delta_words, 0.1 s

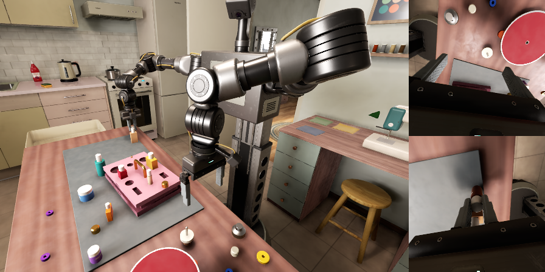R -441 489 1128, 0 100 0, 76 0 65, 21. L 5 371 430, 0 100 0, -75 0 -66, 110. Base. Camera 1413, 1 43 90, 100 -2 0

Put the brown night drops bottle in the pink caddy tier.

R up 30 tipaway 0 close 5 L right 0 B500500500
